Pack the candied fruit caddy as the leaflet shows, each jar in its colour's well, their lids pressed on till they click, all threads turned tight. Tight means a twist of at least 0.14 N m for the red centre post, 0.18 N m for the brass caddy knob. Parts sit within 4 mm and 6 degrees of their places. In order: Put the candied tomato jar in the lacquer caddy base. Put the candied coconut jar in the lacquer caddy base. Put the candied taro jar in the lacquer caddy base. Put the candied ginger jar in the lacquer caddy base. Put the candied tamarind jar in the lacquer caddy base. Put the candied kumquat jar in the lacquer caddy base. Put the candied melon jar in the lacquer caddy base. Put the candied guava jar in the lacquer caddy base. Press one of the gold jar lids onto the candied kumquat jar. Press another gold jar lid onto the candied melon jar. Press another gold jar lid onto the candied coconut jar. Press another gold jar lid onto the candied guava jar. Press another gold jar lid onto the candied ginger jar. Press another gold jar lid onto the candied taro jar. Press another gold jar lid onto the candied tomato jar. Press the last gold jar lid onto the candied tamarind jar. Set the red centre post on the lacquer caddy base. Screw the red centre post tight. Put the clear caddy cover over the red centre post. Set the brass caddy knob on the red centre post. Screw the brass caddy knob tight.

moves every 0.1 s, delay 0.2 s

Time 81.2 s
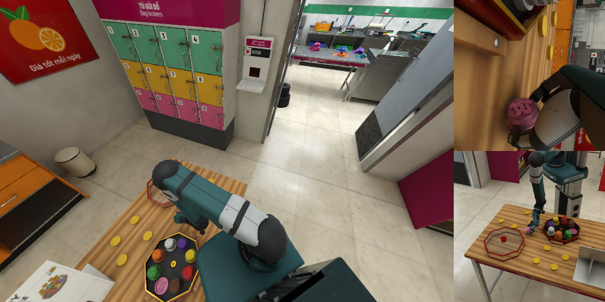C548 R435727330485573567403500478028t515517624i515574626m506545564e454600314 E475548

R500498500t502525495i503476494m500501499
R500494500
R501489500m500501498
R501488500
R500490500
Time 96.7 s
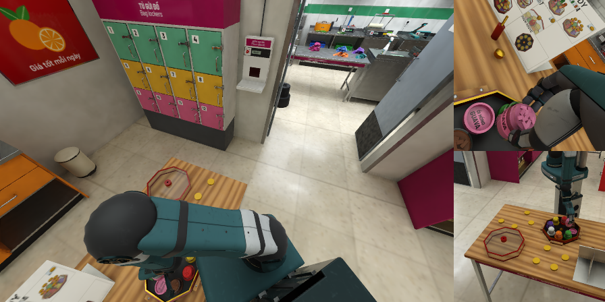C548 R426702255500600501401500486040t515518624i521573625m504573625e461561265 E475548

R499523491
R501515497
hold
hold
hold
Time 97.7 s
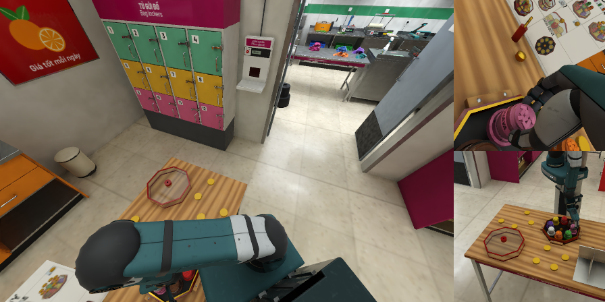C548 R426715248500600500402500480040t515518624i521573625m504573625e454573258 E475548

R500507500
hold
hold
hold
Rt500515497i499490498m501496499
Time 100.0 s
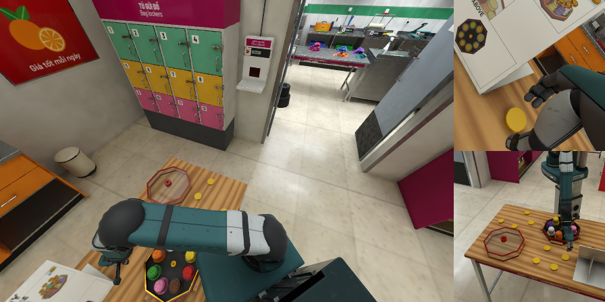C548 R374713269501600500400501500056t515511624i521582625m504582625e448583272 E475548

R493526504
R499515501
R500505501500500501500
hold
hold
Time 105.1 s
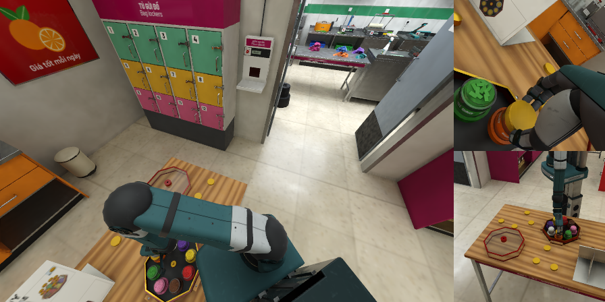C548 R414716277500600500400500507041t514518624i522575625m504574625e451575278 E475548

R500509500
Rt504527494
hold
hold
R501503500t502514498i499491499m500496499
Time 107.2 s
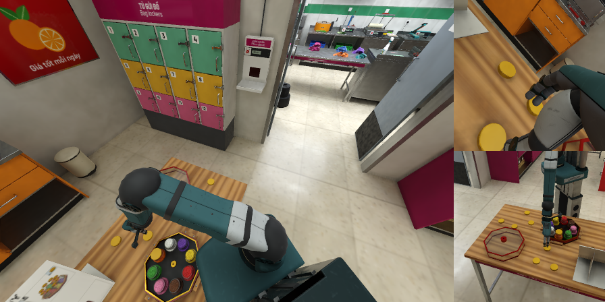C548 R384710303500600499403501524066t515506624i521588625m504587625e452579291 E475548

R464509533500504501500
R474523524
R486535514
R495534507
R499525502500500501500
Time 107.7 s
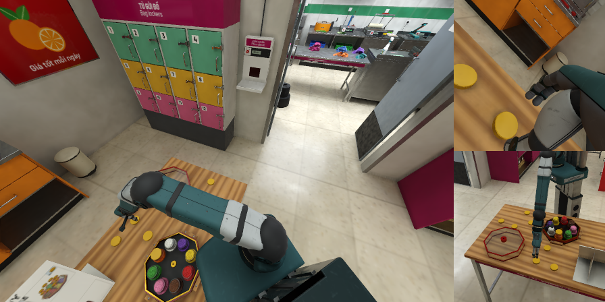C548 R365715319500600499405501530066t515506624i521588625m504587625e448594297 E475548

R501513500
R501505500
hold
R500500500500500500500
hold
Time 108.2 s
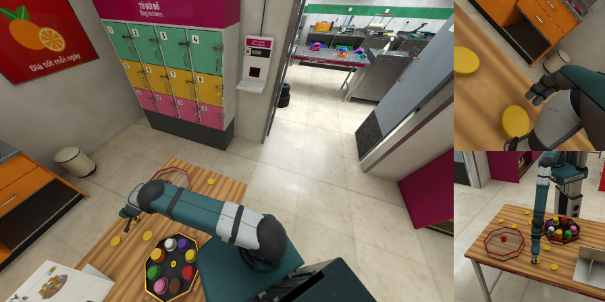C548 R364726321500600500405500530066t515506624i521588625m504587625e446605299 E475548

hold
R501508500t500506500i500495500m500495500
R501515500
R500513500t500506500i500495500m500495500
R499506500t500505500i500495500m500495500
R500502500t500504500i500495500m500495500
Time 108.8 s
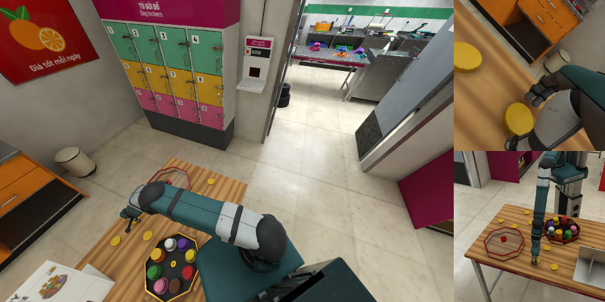C548 R364729321500600500405500530058t515510624i521584625m504583625e446608299 E475548

Rt500504500i500495500m500495500
Rt500504500i500495500m500496500
Rt500504500i500495500m500496500
Rt500499500i499500500m500496500
Rt501504500i500497500m500499500
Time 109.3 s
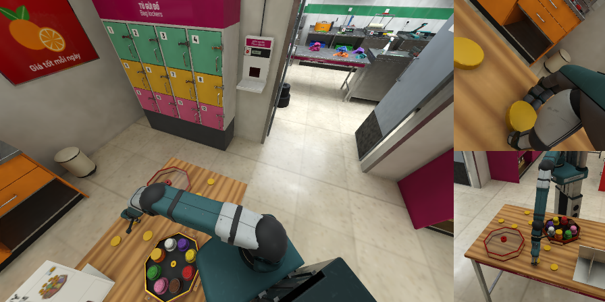C548 R364730321500600500405500530045t515516624i521577625m504576625e446610299 E475548

Rt501515497i500491498m500497499
Rt502526495i500485497m500494498
R500499500t502527494i499484496m500492498
R500496500t502527494i499482496m500491498
R501489500m500490498
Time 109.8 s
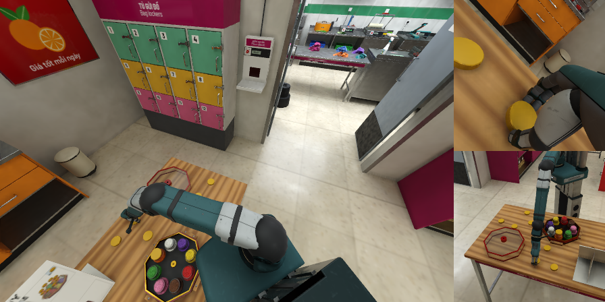C548 R364730321500600500405500530042t515518624i521575625m504575625e446610299 E475548

R501480500
R504468497
R507458492500499500500
R514457483500498500500
R521463474500497499500
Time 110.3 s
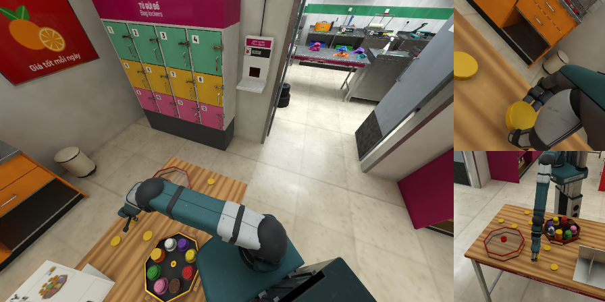C548 R365720320499600500405500530041t515518624i521575625m503574625e447601298 E475548

R527476466500496499500
R531487461500495499500
R533495459500494499500
R533499458500494499500
R533500458500493499500
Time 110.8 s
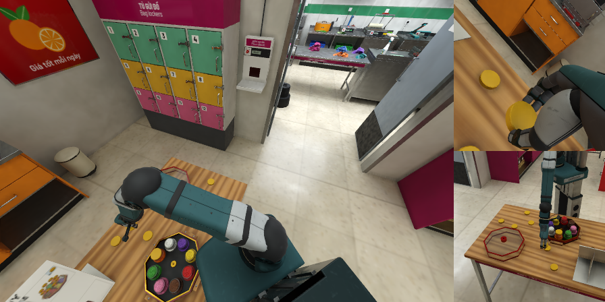C548 R378706304499600500403499523041t515518624i521575625m503574625e452579292 E475548

R533500458500493500500
R533500458500493500500
R534501457499492499500
R533501457500492499500
R533501458500491500500
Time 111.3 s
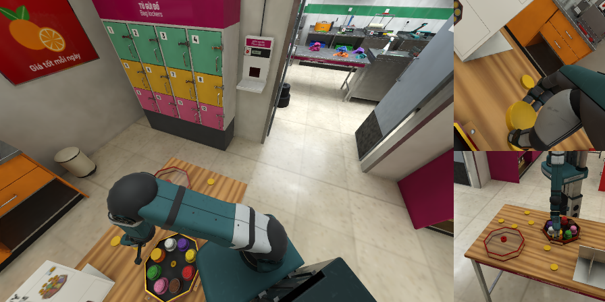C548 R396705283499600500401499510041t515518624i521575625m503574625e454571282 E475548

R532503459500491500500
R530506462499492499500t501527493m501491497
R521511472499494499500
R512514484500496499500
R504510493
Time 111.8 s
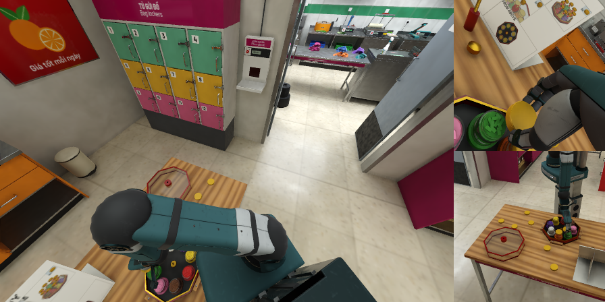C548 R412707263500600500400500495041t515518624i521575625m504574625e456568270 E475548

R501503497
hold
hold
R500505498
R500509498
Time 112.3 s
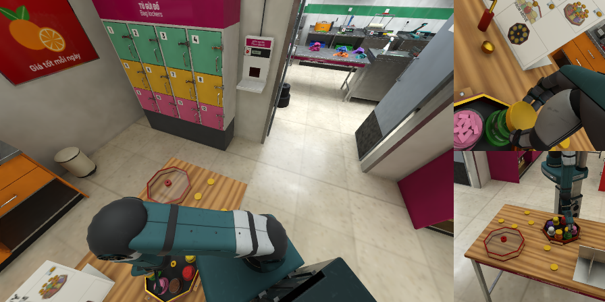C548 R414711260500600500400500492041t514518624i521575625m504574625e454571267 E475548

R500510498500500501500
R500509499
R501510500
R500509500
R500508500
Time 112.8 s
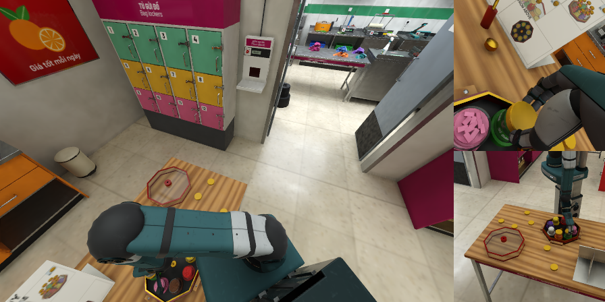C548 R414715260500600500400500492041t514518624i521575625m504574625e452574267 E475548

R500509500
R500509500
hold
hold
hold
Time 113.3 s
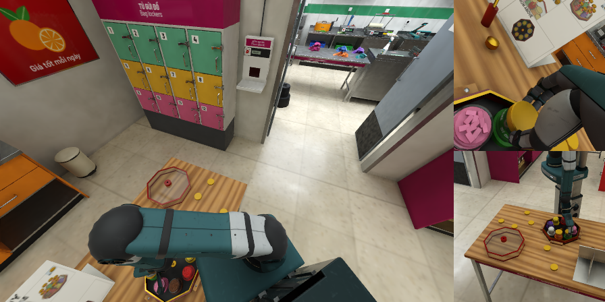C548 R414717260499600500400499492041t514517624i521574625m504573624e450577267 E475548

R501504500t501514498i499492499m500496500
R501501500t500499500i500499500m500499500
R501500500t500498500i500502500m500502500
R501497501t500496500i500504500m500504500
R501489501t500491500i500510500m500511500
R498481501t501490500i500512500m500512500
R485481508500502500500t501494500i500508500m500508501
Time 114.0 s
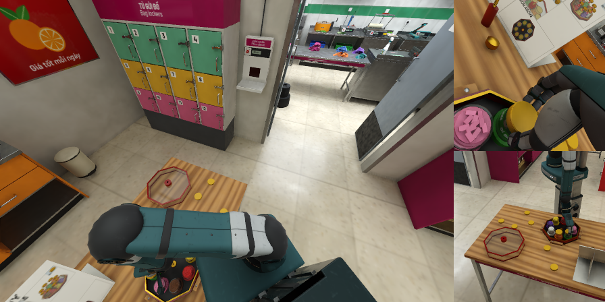C548 R414716260499600500400499492047t514514624i522576625m504576624e451576267 E475548

R470486516500504499500
R459492522500505499500
R454497524500506500500t500501500
R452499525500505501500
R452499526500505501500
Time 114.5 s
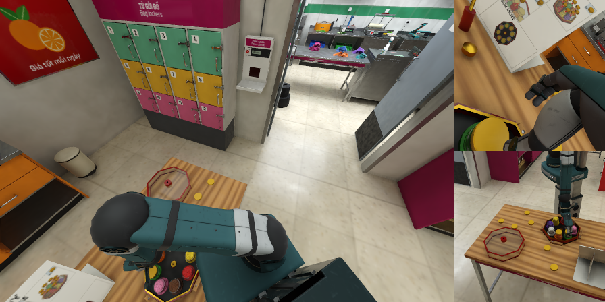C548 R403709265500600500400500497066t515505624i522587625m504587625e454571271 E475548

R452500527500505500500
R452500527500504500500
R452500526500504501500
R453501526500504501500
R454506526500503501500
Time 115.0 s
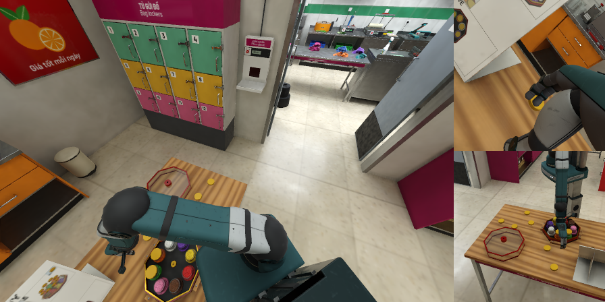C548 R377709278501600500400501506065t515506624i522587625m504587625e449579278 E475548

R455513525500503501500
R463525520500502501500
R472534515500502501500
R484534509
R494526504
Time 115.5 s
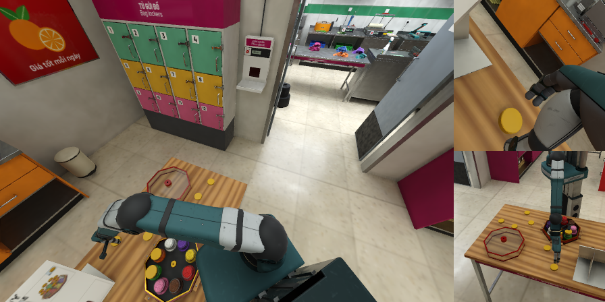C548 R354714290501600500401501513065t515506624i522587625m504587625e444599283 E475548

R500514501
R501505500
hold
hold
R500508501t500505500i500494500m500495500
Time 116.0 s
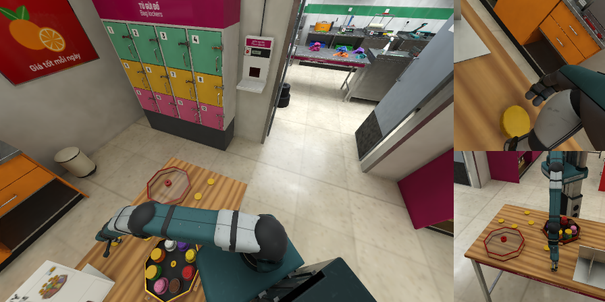C548 R349725293500600500401500514065t515506624i522587625m504587625e443613284 E475548

R500515501
R500514501t500505500i500494500m500495500
Rt500504500i500495500m500495500
R500501500t500504500i500495500m500495500
R500500500t500504500i500495500m500495500
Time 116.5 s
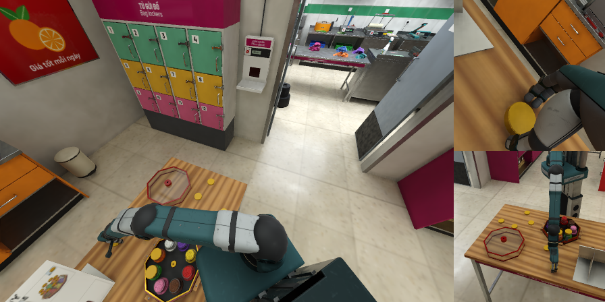C548 R349730293500600500401500514056t515511624i521581625m504582626e443618284 E475548

Rt500504500i500495500m500494500
Rt500504500i500495500m500494500
Rt500499500i500501500m500494500
Rt500505499i499498499m500499499
Rt501517497i499491498m501497498
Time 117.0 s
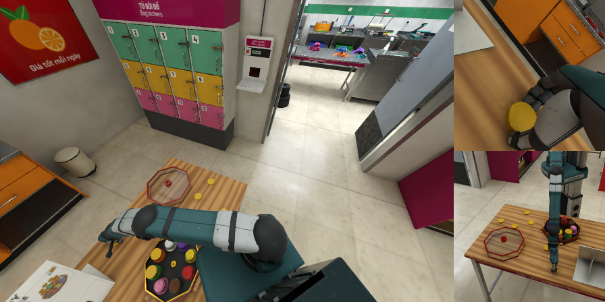C548 R349730293500600500401500514045t515515625i522575625m504574626e443618284 E475548

Rt502526495i499485497m501494498
R500499500t502527495i500484497m501491498
R500496500t502526494i500482496m500490497
R501489500i499482496m500489497
R502480500
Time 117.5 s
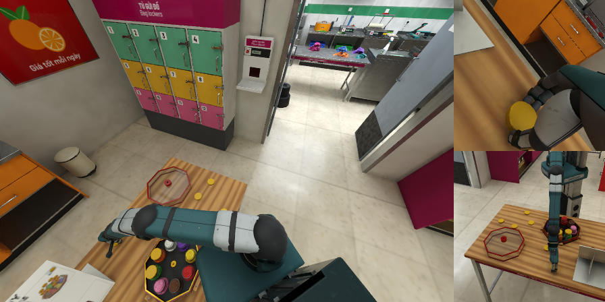C548 R349730293500600500401500514042t515517624i521574625m504574625e443618284 E475548

R505468500t502526494
R510459500500500500500
R521458499
R532463498
R542475498500501499500
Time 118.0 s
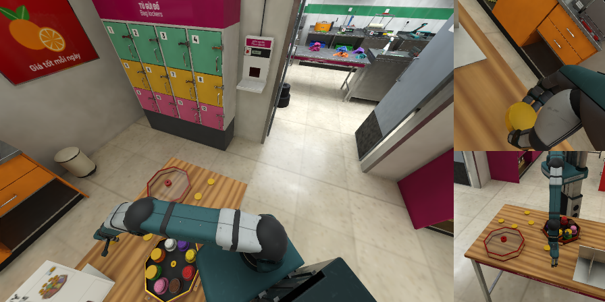C548 R351717293499600500401499514041t515517624i521574625m504573625e443603284 E475548

R548486497
R551494497500501499500
R552499497
R553501497500501499500
R553501497
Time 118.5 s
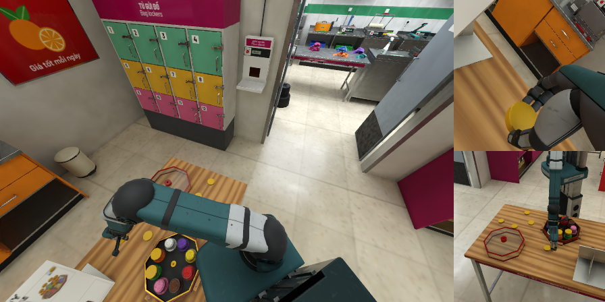C548 R373705292499600500401499515041t515517624i521574625m504573625e450579284 E475548

R552501497500501499500
R552501497500502499500
R552501497
R551501497500502499500
R550503497
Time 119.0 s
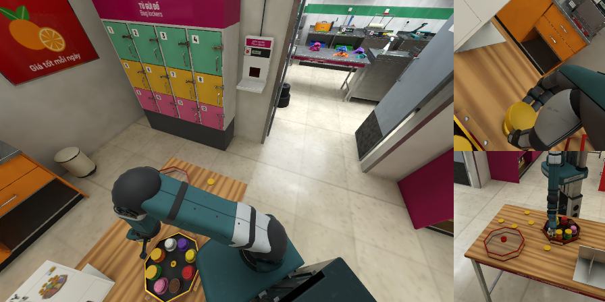C548 R401706290499600500401499517041t515517624i521574625m504573625e456569285 E475548

R545506498500502499500
R532511499
R518514499
R507510499
R502504500
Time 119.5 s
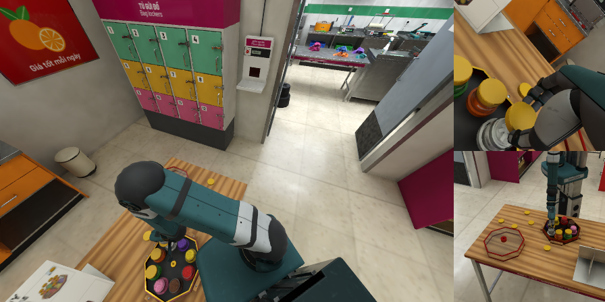C548 R424708289500600500402500520041t515517624i521574625m504573625e457568287 E475548

hold
hold
R499504500
R499509499
R499510499
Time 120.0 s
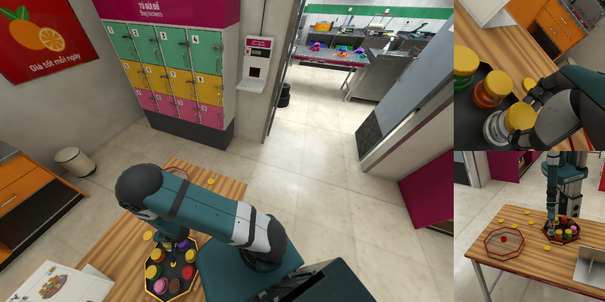C548 R426711289500600500402500520041t515517624i521574625m504573625e456570287 E475548

R500509500
R501509500
R500509500
R499508500t501526493m501491497
R500509500
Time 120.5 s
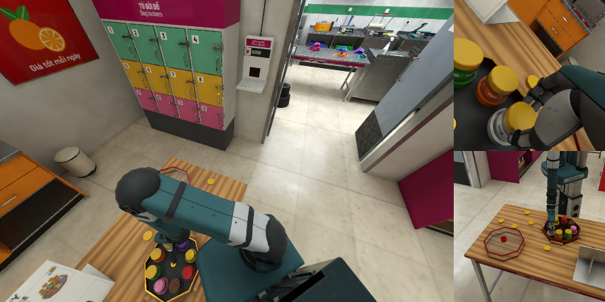C548 R426716289500600500402500520041t515517624i521574625m504573625e453575287 E475548

R500508500500500500500
hold
hold
R501504500t502521497i499488498m500494499
R501501500t500507500i500496500m500498500
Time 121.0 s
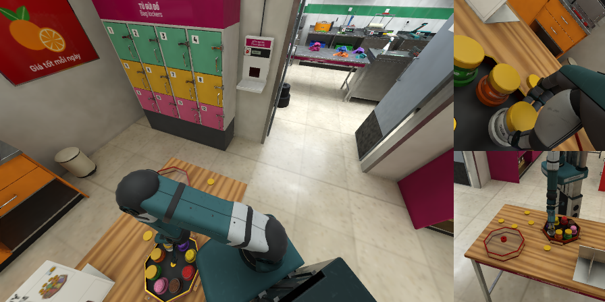C548 R425717289499600500402499520041t515516624i521572625m504572624e452576288 E475548

R501500500t500499500i500501500m500501500
R501497500t500497500i500503500m500503500
R502490502t500495500i500505500m500505500
R503484506500502500500t500495500i500508500m500508500
R509484520500506500500t500498500i500506500
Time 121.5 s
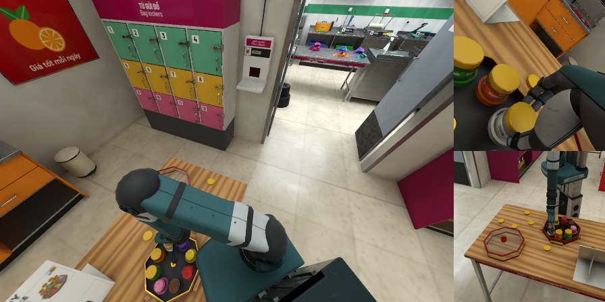C548 R426715289500600500402500520047t515513624i521575625m503575625e453575288 E475548

R517489536500511500500
R522494545500514500500t500501500
R523498548500515500500t500501500
R523499549500515500500m501500501
R524500550500515500500
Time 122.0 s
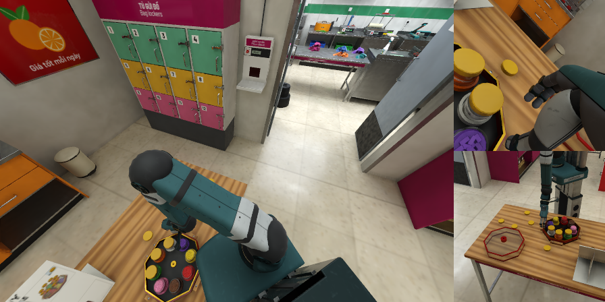C548 R433710304499600500407500536056t515510624i521582625m503582625e459569296 E475548

R524500551500515500500
R525500551500515500500
R525500551501515500500
R525500551501515500500
R525500551500514499500
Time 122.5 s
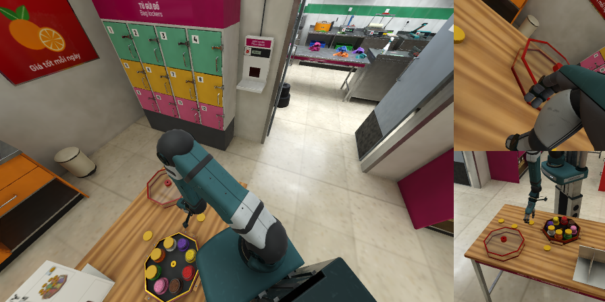C548 R445710329499600500420500560056t515511624i521582625m504582626e468569314 E475548

R525500550500513499500
R525500550501513500500
R525500549501513500500
R525500550500512500500
R525501550500512500500
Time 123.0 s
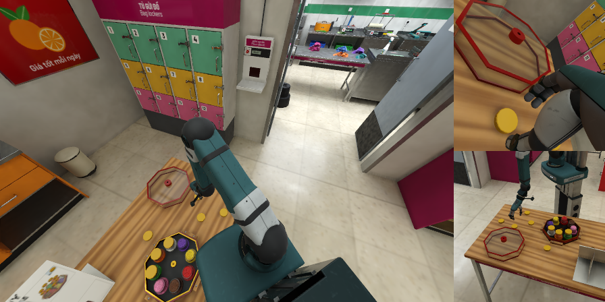C548 R457710355500600500438500579056t515511624i521582625m504582626e481569328 E475548

R525505548501511500500
R524512546501509500500
R520523538500507499500
R515532529500506500500
R509532516
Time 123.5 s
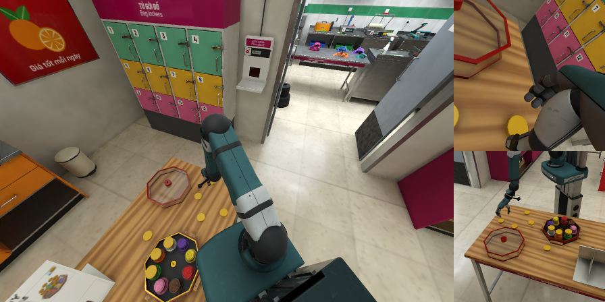C548 R468713380500600500455500589056t515511624i521582625m504582626e492573339 E475548

R505525506501501500500
R502513501
hold
hold
hold
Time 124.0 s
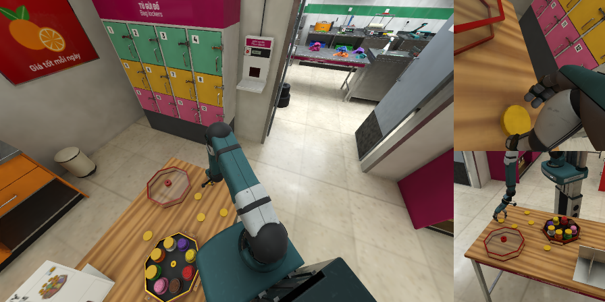C548 R471726386500600500459500591056t515511624i521582625m504582626e494586346 E475548

R500508501t500505500i500495500m500495500
R501515502
R501513501t500505500i500495500m500495500
R500506501t500504500i500495500m500494500
Rt500499500
Ri500501500m500498500
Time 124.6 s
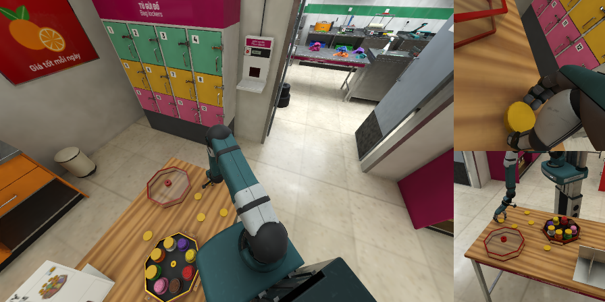C548 R472730386500600500459500591047t515515624i521577625m504577626e494590347 E475548

Rt501510499i500495499m500498499
Rt502522496i499489498m500495498
Rt502528494i499484497m500492498
hold
R500499500t502526494i500482496m500490497
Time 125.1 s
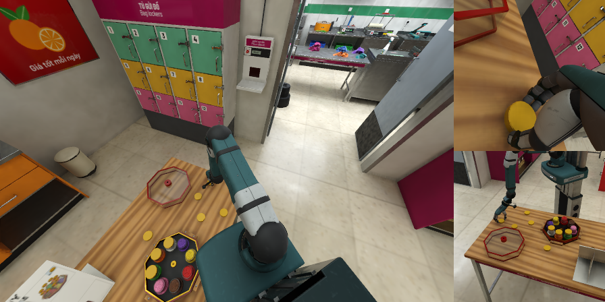C548 R472730386500600500459500591043t515517624i521575625m504574625e493591347 E475548

R501496500
R500488500
R500478498
R498464493
R496455486500498500500
